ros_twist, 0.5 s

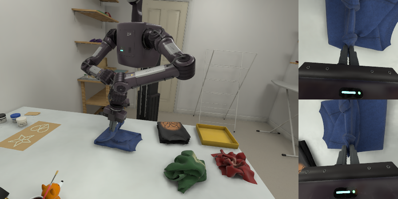R 275 155 105, 8 32 -94, 51 -83 -24, 8. L 385 222 108, 7 -19 -98, -49 85 -20, 4. Base. Camera 779 844 548, -69 -64 -34, -70 71 7

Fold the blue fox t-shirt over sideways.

right_twist: {linear: {x: -0.033, y: 0.059, z: -0.064}, angular: {x: 0.05, y: 0.06, z: 0.02}}
right_gripper: {position: 0.007}
left_twist: {linear: {x: -0.034, y: 0.063, z: -0.065}, angular: {x: 0.04, y: 0.05, z: -0.01}}
left_gripper: {position: 0.000}
cmd_vel: {linear: {x: 0.000, y: 0.000}, angular: {z: 0.000}}
